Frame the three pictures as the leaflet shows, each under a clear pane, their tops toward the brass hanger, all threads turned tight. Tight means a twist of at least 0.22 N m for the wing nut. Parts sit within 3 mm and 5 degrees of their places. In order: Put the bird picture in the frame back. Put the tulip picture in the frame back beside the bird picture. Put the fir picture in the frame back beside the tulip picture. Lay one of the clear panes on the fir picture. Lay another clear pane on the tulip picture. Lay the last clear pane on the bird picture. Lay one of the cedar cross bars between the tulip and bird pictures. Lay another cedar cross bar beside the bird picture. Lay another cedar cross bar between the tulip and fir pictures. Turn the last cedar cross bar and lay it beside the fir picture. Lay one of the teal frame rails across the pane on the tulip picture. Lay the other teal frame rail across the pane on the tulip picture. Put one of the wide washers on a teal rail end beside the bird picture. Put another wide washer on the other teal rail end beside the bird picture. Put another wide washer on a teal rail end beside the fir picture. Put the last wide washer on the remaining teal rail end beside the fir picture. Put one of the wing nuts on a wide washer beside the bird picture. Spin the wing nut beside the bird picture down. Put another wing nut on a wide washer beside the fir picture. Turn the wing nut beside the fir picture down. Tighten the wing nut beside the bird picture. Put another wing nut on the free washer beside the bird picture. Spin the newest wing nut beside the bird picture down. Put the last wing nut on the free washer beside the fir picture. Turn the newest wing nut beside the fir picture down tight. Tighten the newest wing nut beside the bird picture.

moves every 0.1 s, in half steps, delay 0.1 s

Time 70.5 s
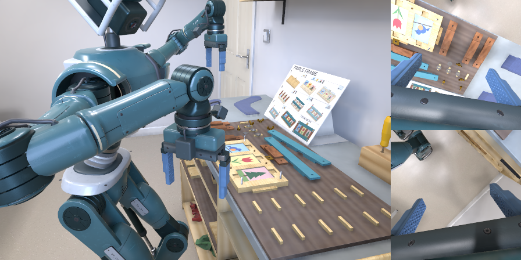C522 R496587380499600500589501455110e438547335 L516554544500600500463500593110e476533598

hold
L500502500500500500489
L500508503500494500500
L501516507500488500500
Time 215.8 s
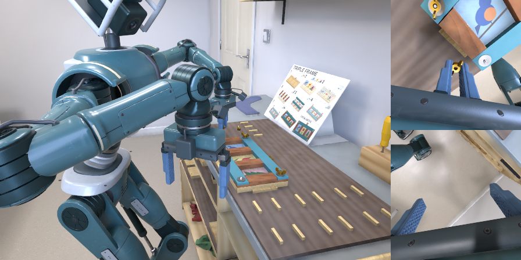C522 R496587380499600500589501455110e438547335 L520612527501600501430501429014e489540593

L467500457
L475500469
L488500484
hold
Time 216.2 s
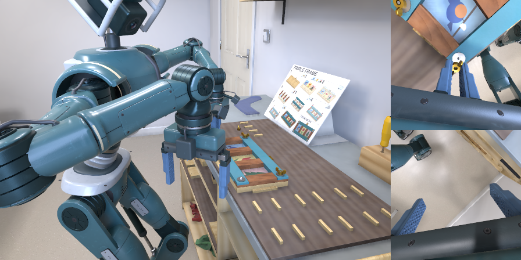C522 R496587380499600500589501455110e438547335 L514612519501600500429501429014e495539589

L500500500
hold
L500502500
L500514500
L501524501
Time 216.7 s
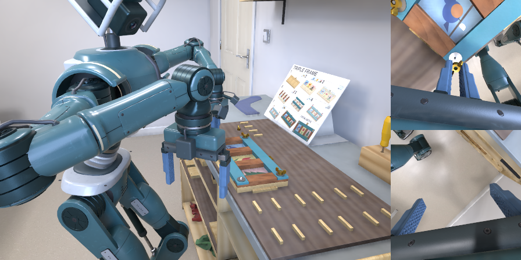C522 R496587380499600500589501455110e438547335 L514612518501600500429501429014e495539589

L501522501
L499516501
L499512501
L500510500
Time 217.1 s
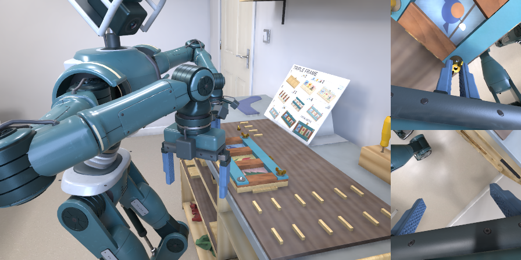C522 R496587380499600500589501455110e438547335 L514617519501600500429501429014e495541589

L501508499
L500506500
L500504500
Le506492495
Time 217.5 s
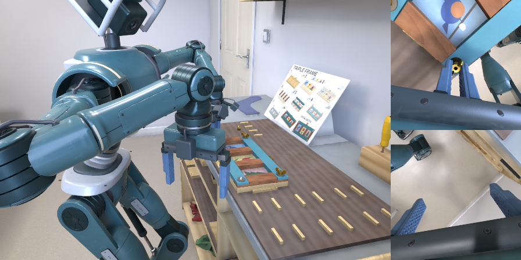C522 R496587380499600500589501455110e438547335 L514618519501600500429501429014e496542589

hold
hold
L500502500501546501500
L500502500501586501531e504494496
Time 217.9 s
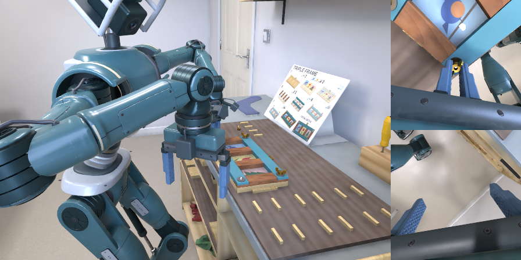C522 R496587380499600500589501455110e438547335 L514618519501600500426501432013e496541588

L500502500500564500500
hold
hold
hold
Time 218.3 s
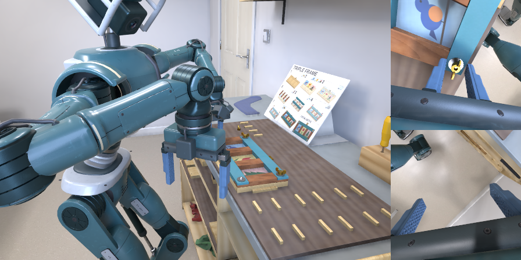C522 R496587380499600500589501455110e438547335 L514618519501600501407501464042e496540588

hold
L503498503
L506496516
L510496529
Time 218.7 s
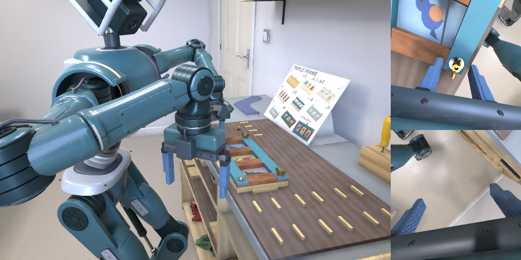C522 R496587380499600500589501455110e438547335 L514618520501600500407501464044e495540589

L511498530
L513500526
L520500520
L528500513
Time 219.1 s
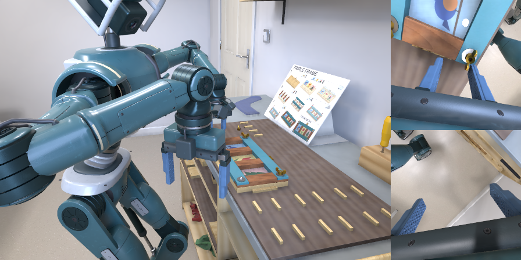C522 R496587380499600500589501455110e438547335 L517618526500600501407501464045e490542593

L531500502
L532500490
L527500470
L521500454e549482462
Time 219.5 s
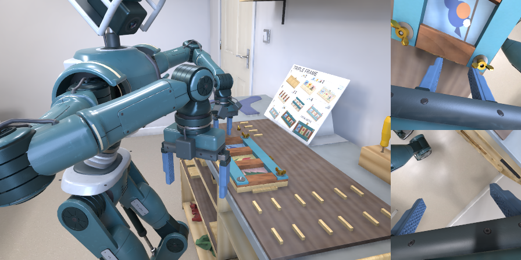C522 R496587380499600500589501455110e438547335 L523618524500600501407500464045e495541589

L511500455
L495500467
L477500480
L468500485
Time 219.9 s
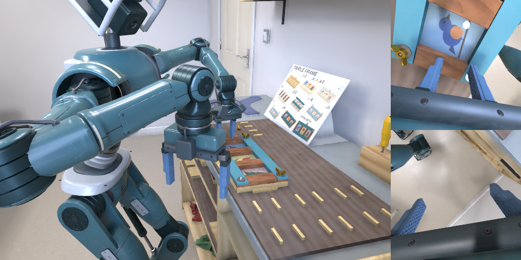C522 R496587380499600500589501455110e438547335 L523618516501600501407501464044e501539584

L466500495
L470500508
L473500530
L476502543
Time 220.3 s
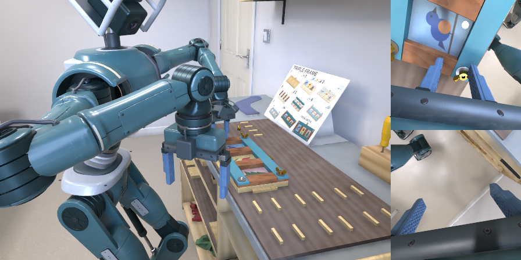C522 R496587380499600500589501455110e438547335 L517618518501600500407501464044e497540587

L484502536
hold
hold
hold
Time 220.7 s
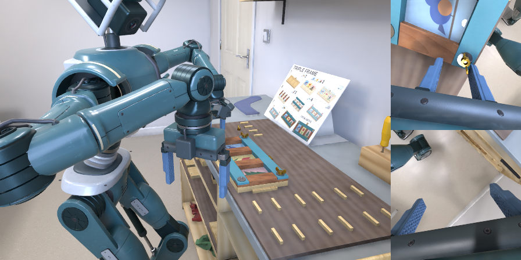C522 R496587380499600500589501455110e438547335 L515618522501600500407501464044e492541591

L504500510
L510500520
L521500521
L530500516
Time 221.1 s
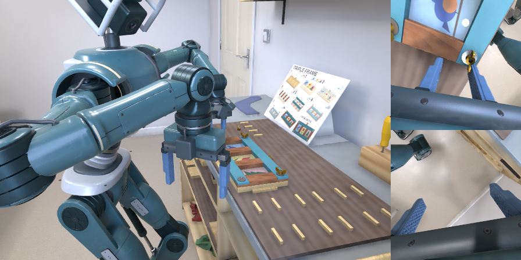C522 R496587380499600500589501455110e438547335 L517618525500600500407500464045e490542592

L534500505
L532500490
L526500469e540482470
L521500454e549482462
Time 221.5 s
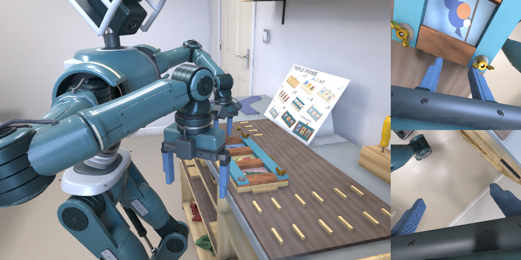C522 R496587380499600500589501455110e438547335 L523618524500600501407500464045e495540589

L509498457
L493500468
L479500479
L468500485
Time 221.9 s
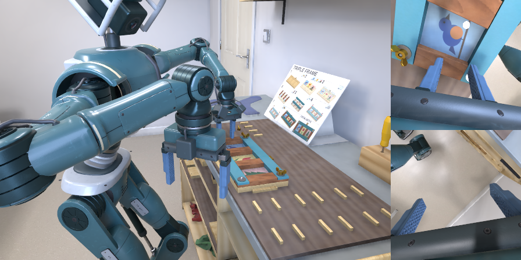C522 R496587380499600500589501455110e438547335 L523618516501600501407501464044e501539584

L468500497
L470500508
L473502530
L476502545
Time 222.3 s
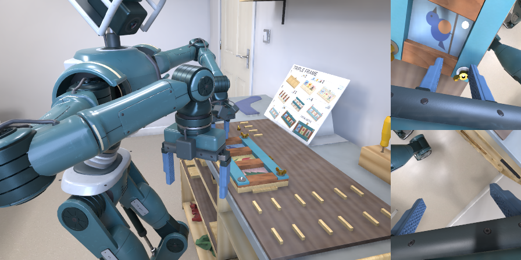C522 R496587380499600500589501455110e438547335 L517618518501600500407501464044e497540587

L488502546
L505500536
L521500524
L532500515
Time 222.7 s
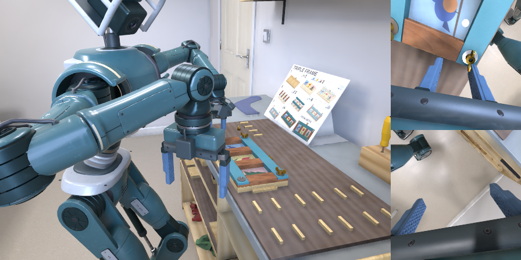C522 R496587380499600500589501455110e438547335 L517618526500600500407501464045e490542593

L532500503
L532500490e524488484
L527500470e540484470
L522500453
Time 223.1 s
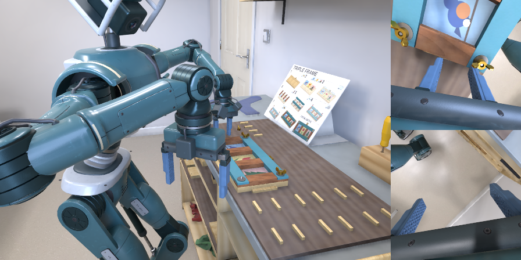C522 R496586380499600500589501455110e438547335 L523618524500600501407500464045e495540589

L511500455
L495500467
L479500479
L468500485
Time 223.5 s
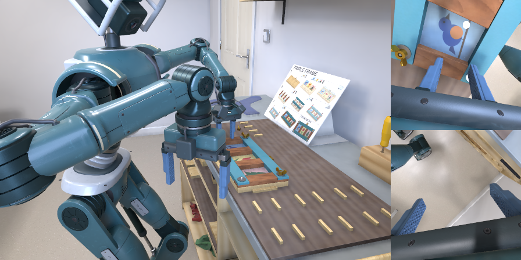C522 R496587380499600500589501455110e438547335 L523618516501600501407501464044e501539584

L468500497500500500500
L470500508
L473500530
L476502545
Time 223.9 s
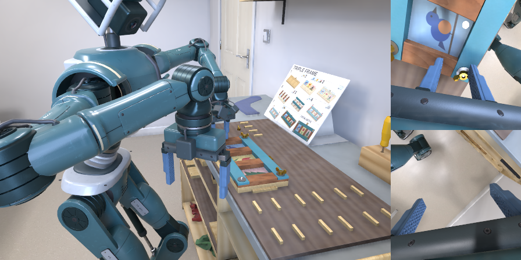C522 R496587380499600500589501455110e438547335 L517618518501600500407501464044e497540587

L488502546
L505502536
L520500522
L530500516
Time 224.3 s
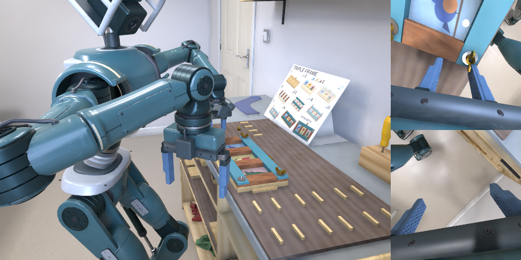C522 R496587380499600500589501455110e438547335 L517618525501600500407501464045e490542592

L534500505e512490492
L532500490e524486484
L527498470
L522498453
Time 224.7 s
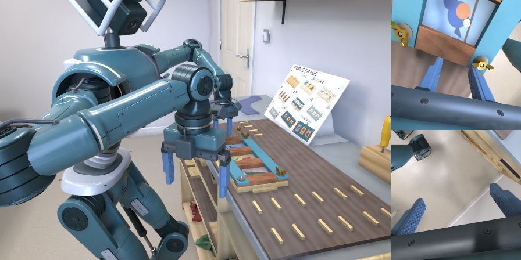C522 R496587380499600500589501455110e438547335 L523619524500600501407500464045e495540589

L511498455
L495500467
L479502479
L470500487
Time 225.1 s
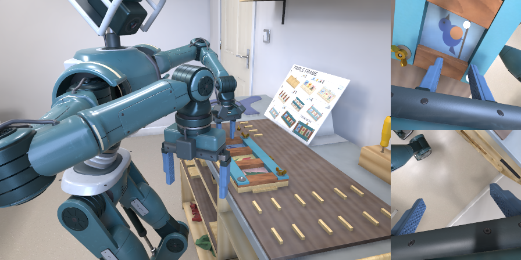C522 R496587380499600500589501455110e438547335 L523618516501600501407501464044e501539584

L468500497
L470502505
L478502517
L483502523
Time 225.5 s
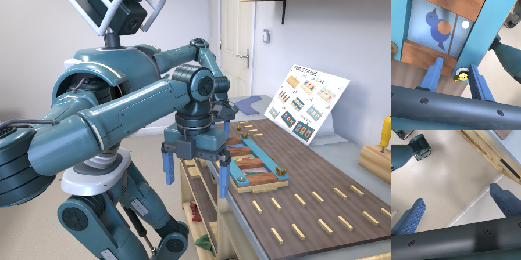C522 R496587380499600500589501455110e438547335 L517618517501600501407501464044e499540586

L481502515
L479502503
L487500498
hold
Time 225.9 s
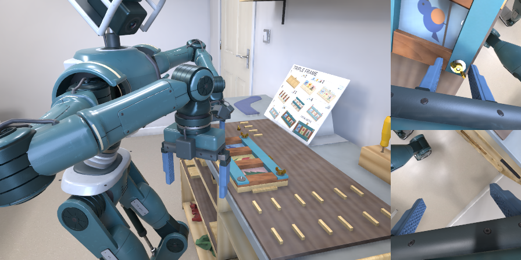C522 R496587380499600500589501455110e438547335 L514619519501600501407501464044e497540588

hold
L500484500e497486500
L501468501
L509466513
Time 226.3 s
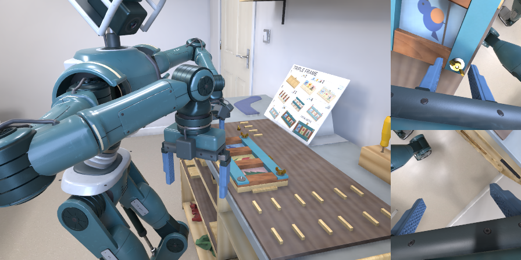C522 R496587380499600500589501455110e438547335 L514615519501600501407501464044e496538588

L520474531500502500482
L537486556
L550494576
L556500587
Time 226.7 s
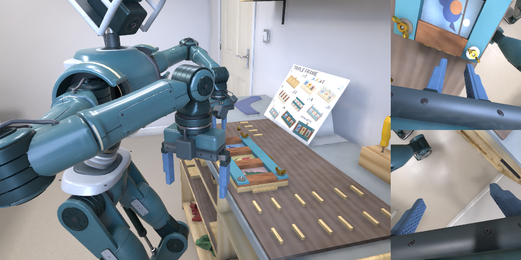C522 R496587380499600500589501455110e438547335 L521611530501600501406501465026e486540595

L559500590500502500500
L559500590
L557502588
L557502588500502500500
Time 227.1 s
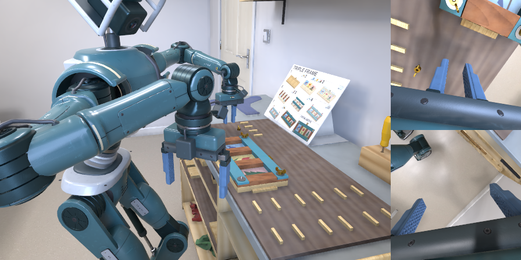C522 R496587380499600500589501455110e438547335 L534612550500600501406500465026e478544599

L556502587e497498500
L547510573e507494496
L537522553
L521532529
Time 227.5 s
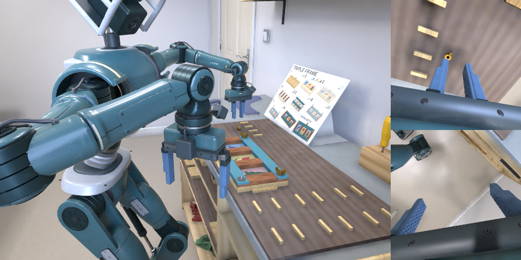C522 R496587380499600500589501455110e438547335 L544614566500600500406500466026e478544599

L507534510
L499522501
hold
L500500500
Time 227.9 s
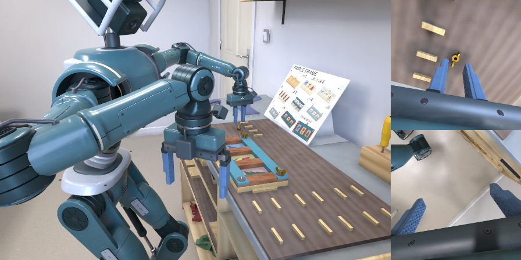C522 R496587380499600500589501455110e438547335 L545619568500600501406500466026e479544598

hold
L501502499
L500512500
L500526500
L501534501503500500500
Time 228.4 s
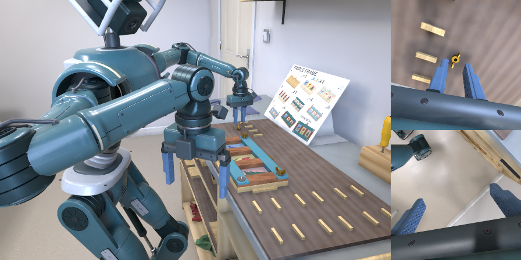C522 R496587380499600500589501455110e438547335 L545622568500600501406500466026e479545598

L501534501
L500528500500498500500
L499520501
L500510500
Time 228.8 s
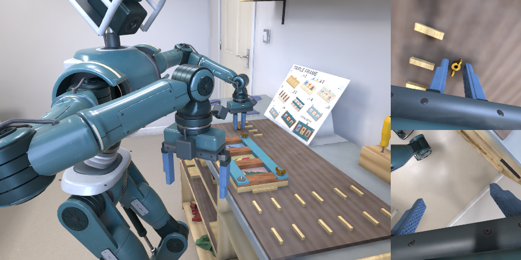C522 R496587380499600500589501455110e438547335 L545628568500600501406500465026e481545597

hold
L500500500
L500500500500500500482
hold
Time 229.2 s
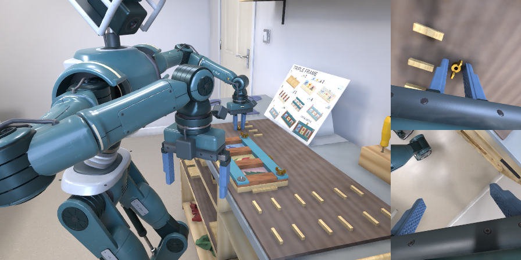C522 R496587380499600500589501455110e438547335 L545628568500600501406500465021e481546597

hold
hold
hold
hold
L500482500
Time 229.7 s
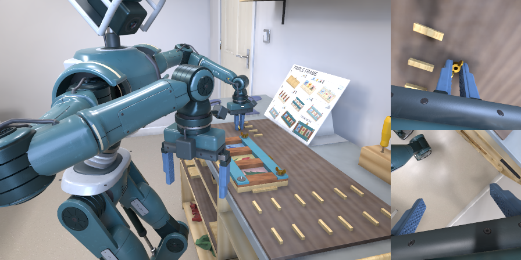C522 R496587380499600500589501455110e438547335 L545628568500600501406500465014e482546597

L499462499
L496438487
L496426471
L492440440
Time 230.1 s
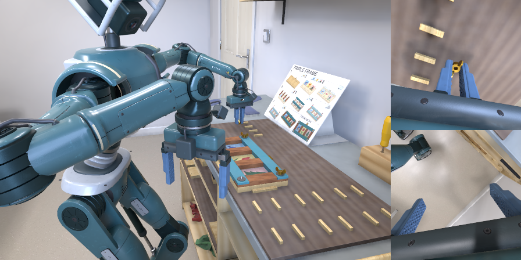C522 R496587380499600500589501455110e438547335 L544616565500600501406501465014e479544598

L488466412
L486488397
L485498396
L486500394
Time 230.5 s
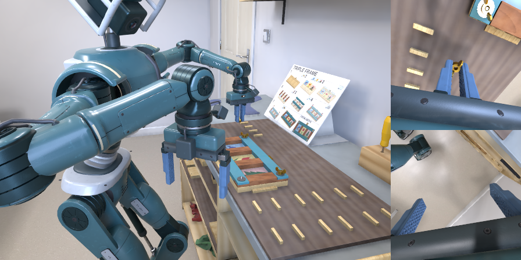C522 R496587380499600500589501455110e438547335 L542612544500600502406501465014e488541594

L485500393
L485500393e565480447
L485500393
L485498393
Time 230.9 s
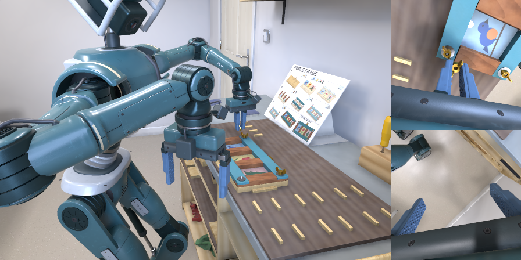C522 R496587380499600500589501455110e438547335 L538612520500600501406501465014e502537583

L485500393
L485500393e560488420
L487500393e554488417
L487500393e549494413
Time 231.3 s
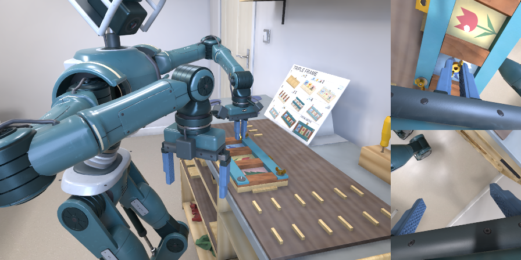C522 R496587380499600500589501455110e438547335 L535612496500600501406500466014e516535565

L485500393e543498408
L485498393e537500403
L485500393e528498402
L485500393e521502401
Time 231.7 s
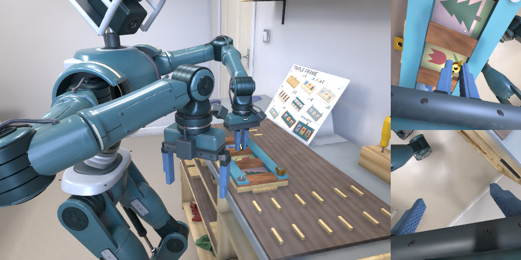C522 R496587380499600500589501455110e438547335 L532612472499600501406500466014e525535543

L486500394499502499500
L486500397
L487500404499500499500
L491500430
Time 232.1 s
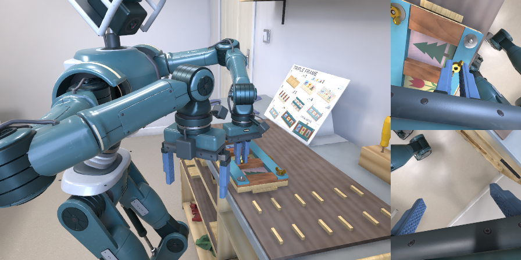C522 R496587380499600500589501455110e438547335 L529612449500600501406500466014e527537522

L495502459
L498502483
hold
hold
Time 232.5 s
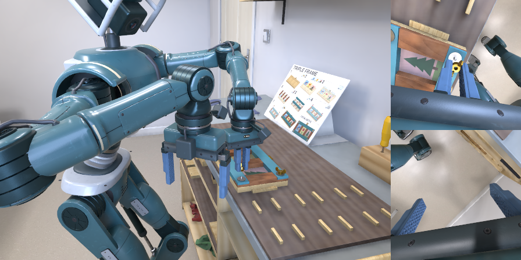C522 R496587380499600500589501455110e438547335 L528612444500600500406500466014e527537517

hold
L501512501
L503524503
L501524501
L503518500499502499500
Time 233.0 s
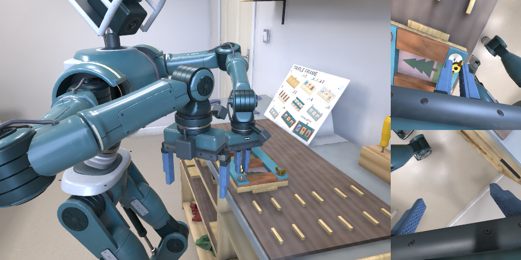C522 R496587380499600500589501455110e438547335 L528615444500600500406500466014e527540517

L500512500
L500508500
L500508500
L500508500
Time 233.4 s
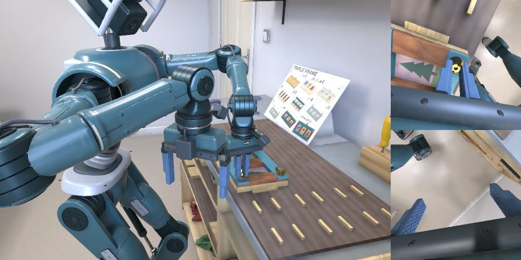C522 R496587380499600500589501455110e438547335 L529618444500600499406500467014e527541517

hold
L501502501
hold
hold
L501502501500546500500
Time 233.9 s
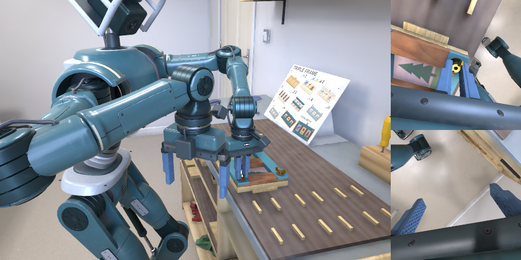C522 R496587380499600500589501455110e438547335 L528619444500600499406500467014e527541517

L501502501501584501531
L501502501503562500500
L499502499500522500500
hold
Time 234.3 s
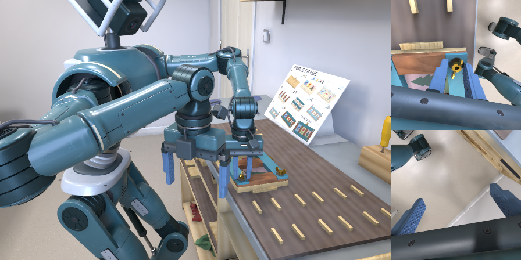C522 R496587380499600500589501455110e438547335 L529619444500600500400500507036e527542517

L500500500500500500500
hold
L501498501
L511496512
L520494522
